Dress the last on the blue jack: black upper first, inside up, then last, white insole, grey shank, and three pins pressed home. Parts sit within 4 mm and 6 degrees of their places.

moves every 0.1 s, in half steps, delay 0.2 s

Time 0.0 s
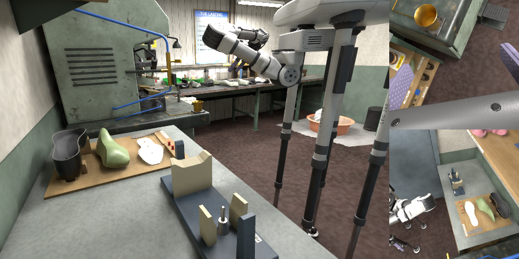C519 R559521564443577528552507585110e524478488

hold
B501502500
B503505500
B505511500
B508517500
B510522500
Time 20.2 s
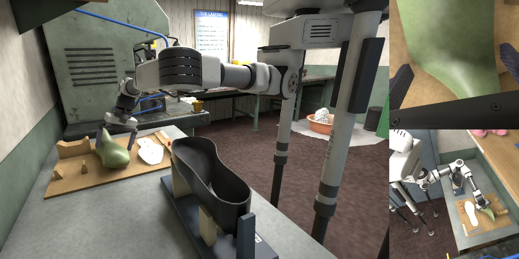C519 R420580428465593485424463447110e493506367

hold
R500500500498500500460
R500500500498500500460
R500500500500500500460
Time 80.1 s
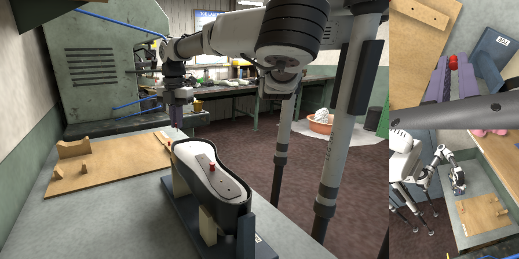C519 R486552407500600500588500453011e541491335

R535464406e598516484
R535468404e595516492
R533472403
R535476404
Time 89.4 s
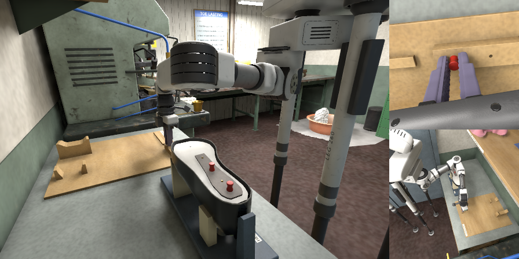C519 R473583441500600500553500415012e500504357

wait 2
R500484500
R500466498
R503454495
R505448487
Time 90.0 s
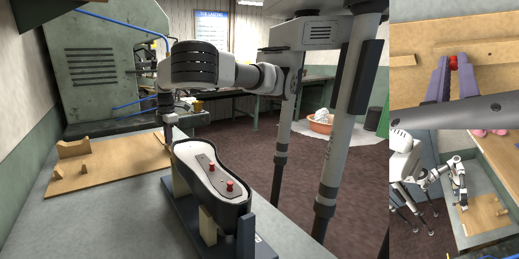C519 R473580441500600500553500415011e501503357

R510442467e538468472
R516438448e558464456
R523438431e572472449
R524440424e581480445
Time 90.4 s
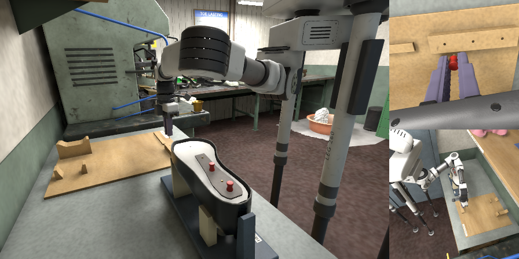C519 R475569436500600500553500415011e506498354

R526444418e587484447
R528448416e592488450
R529452414e596494453
R529456412e596500459
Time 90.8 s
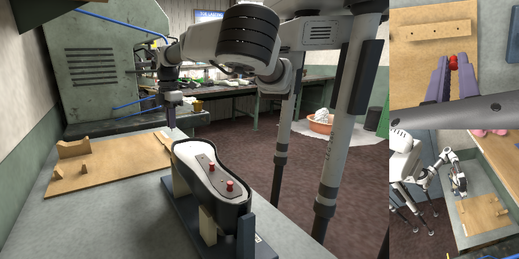C519 R480556419500600500553500415011e523493342

R530458410e595506465
R530462410e593510471
R530464408e594510477
R531468407e592512483
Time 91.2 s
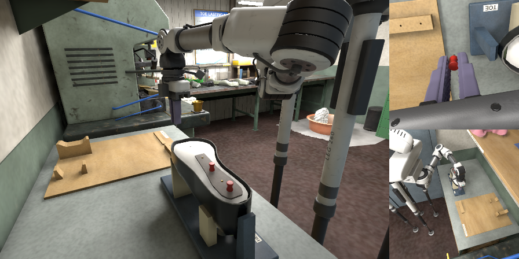C519 R487546400500600500553500415011e544493333

R532474407e585520487
R532484411e578522492
R525500422e567524493
R521514437e557508501
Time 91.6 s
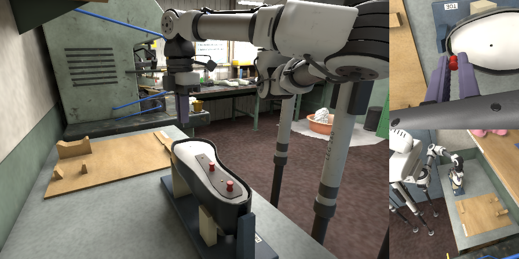C519 R493540380500600500553500415011e564497329

R511528463e542488506
R503532486500500500500e521488505
R500520498
R500508500
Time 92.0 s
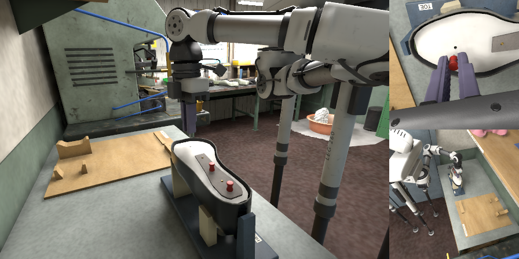C519 R497544369500600500553500415011e577498329

hold
hold
R498506500
R499512498
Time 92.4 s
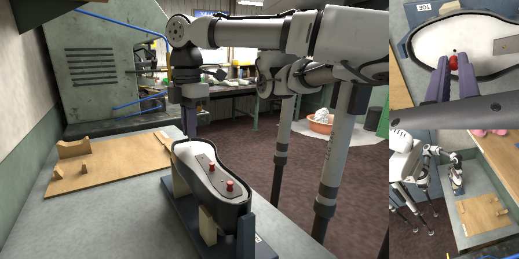C519 R497546369500600500553500415011e577498329

R499514498
R500514498
R500512500
R500510500
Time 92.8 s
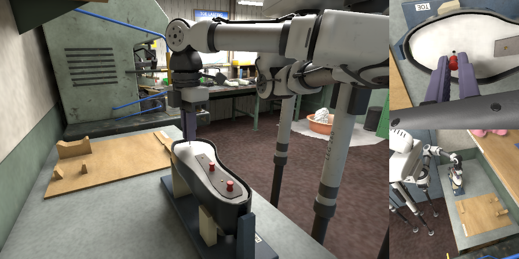C519 R497548368500600500553500415011e577499329

R500508500
R500508500
hold
hold
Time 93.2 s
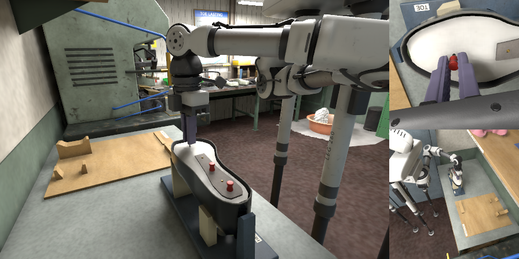C519 R497550369500600500553500415011e577501329

hold
R498504500
R498510500
R500512500
R500514500
R498516500
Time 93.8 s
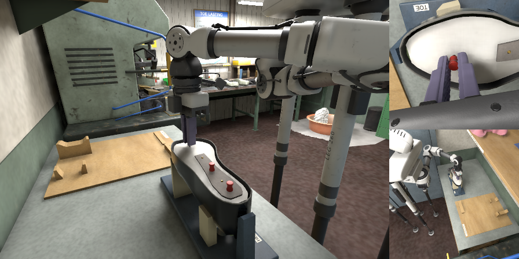C519 R497551368500600500553500415011e577501329

R498518500
R498516500
hold
hold
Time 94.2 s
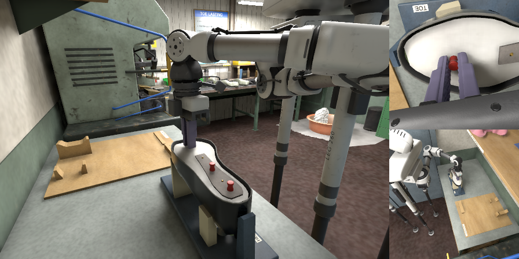C519 R497552368500600500553500415011e577502328

hold
R500504500500500500510
R500498502500500500509
R500496502
hold
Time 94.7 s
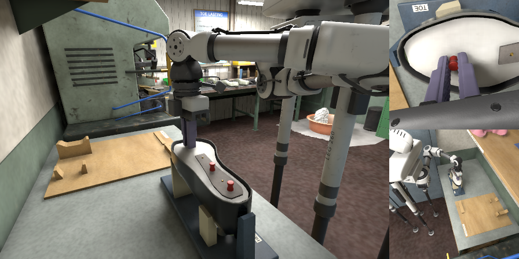C519 R497553369500600500553500415011e577502328

hold
hold
hold
hold
R500476500
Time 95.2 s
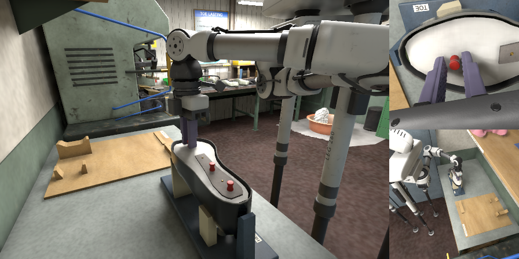C519 R497552369500600500553500415020e577502329

R500450500500500502540e504472507
R504428501494500509500e516462512
R507418504488500518500e527462515
R516416510484500525500e541466518
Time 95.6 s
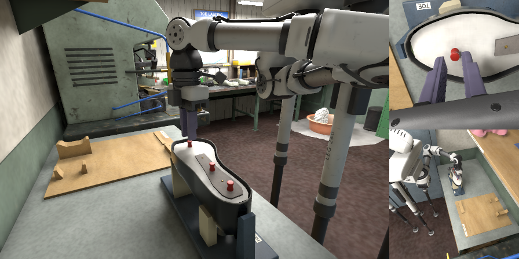C519 R497545369498600499553500415020e577499329

R521420513481500528500e551472518
R525428516481500526500e549480518
R527436517484500523500e541484518
R521448515490500516500e532486514
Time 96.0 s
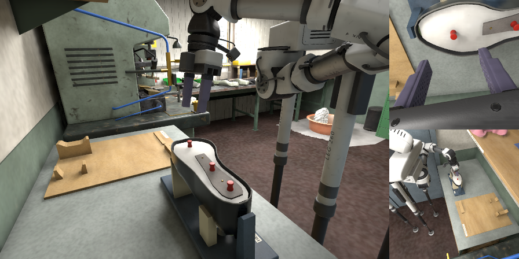C519 R500527371480597486553499415060e586492333

R516458510493500511500e519490509
R509478506497500505500e509496504
hold
R500500500
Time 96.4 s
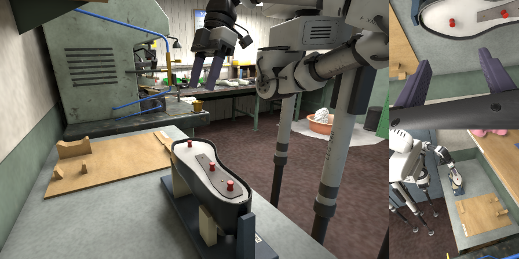C519 R505517374469593479553499415060e593489336

hold
hold
hold
hold
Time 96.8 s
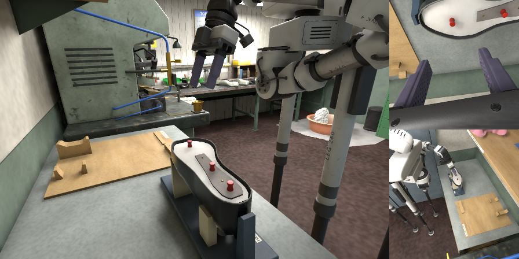C519 R505516374469593479553499415060e593489336

hold
hold
hold
hold
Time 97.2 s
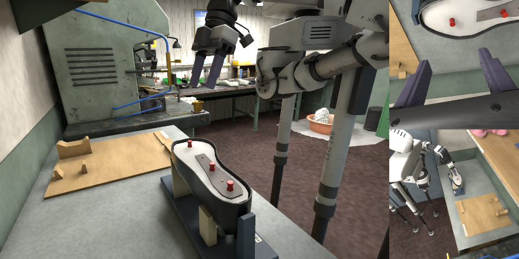C519 R505517374469593479553499415060e593489336

done
